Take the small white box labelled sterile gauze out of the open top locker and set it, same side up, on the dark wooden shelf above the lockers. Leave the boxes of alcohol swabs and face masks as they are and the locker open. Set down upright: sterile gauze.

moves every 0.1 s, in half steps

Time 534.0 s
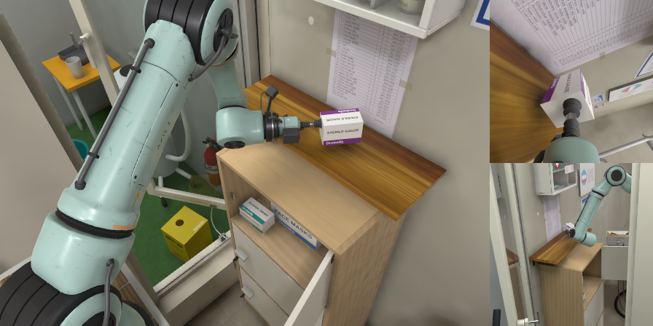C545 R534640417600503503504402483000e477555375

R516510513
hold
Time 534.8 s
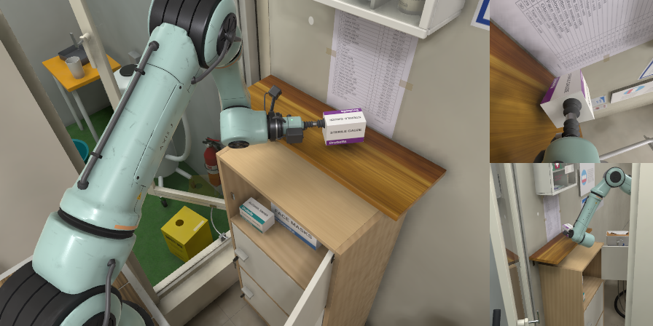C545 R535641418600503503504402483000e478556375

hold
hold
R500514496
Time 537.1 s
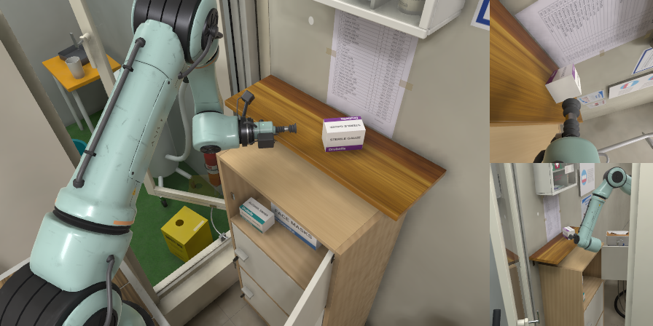C545 R517642417600503504504402483040e471555378

R454480496
R475488498
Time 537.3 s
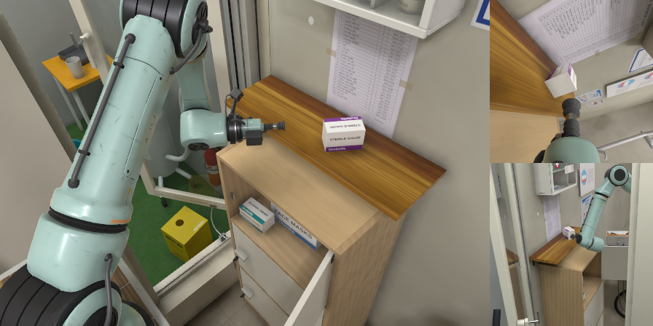C545 R512639417600503504504402483040e468553378

R490494498
hold
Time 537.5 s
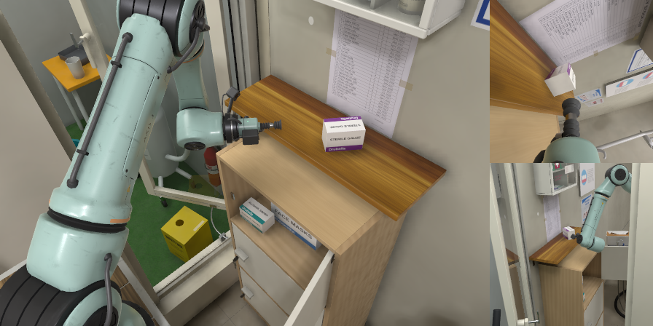C545 R511639417600503503504402483040e468553378

R499498497
hold
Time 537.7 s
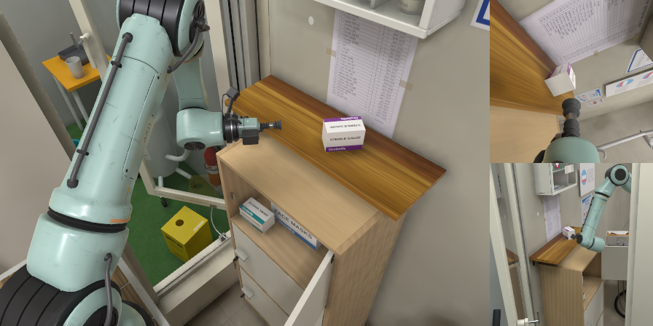C545 R510639417600503503504402483040e468553378

hold
hold
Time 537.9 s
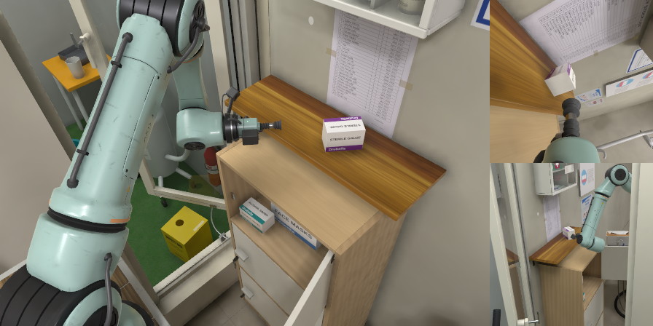C545 R510639417600503503504402483040e467553378

hold
hold
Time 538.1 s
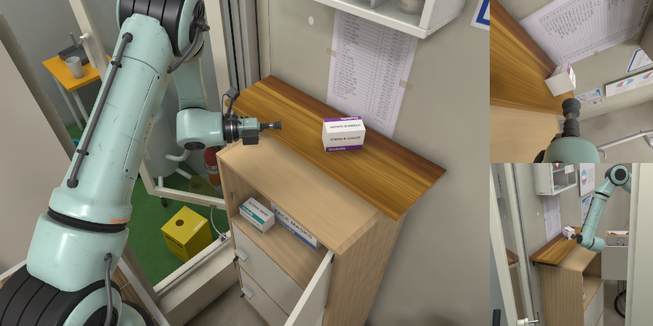C545 R510639417600503503504402483040e467553378

hold
hold
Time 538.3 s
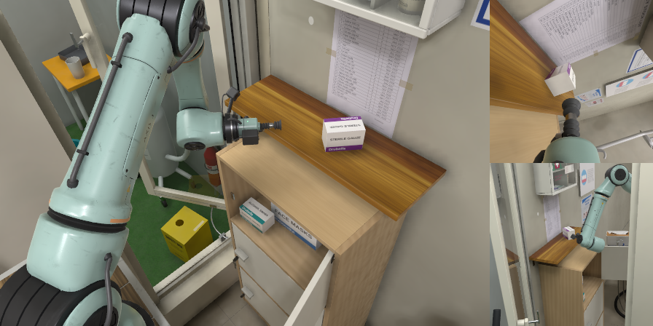C545 R511639417600503503504402483040e468553378

done
